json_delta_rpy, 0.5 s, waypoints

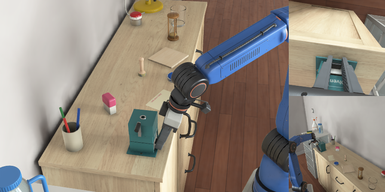R 603 349 21, 33 11 -94, -32 95 0, 23. Camera 71 1249 954, 45 -68 -58, -85 -52 -4

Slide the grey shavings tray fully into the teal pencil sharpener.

{"arm": {"position": {"x": 1.9, "y": 1.2, "z": -2.0}, "rotation": {"roll": 0.2, "pitch": -0.5, "yaw": -0.1}, "grip": 0.31}}
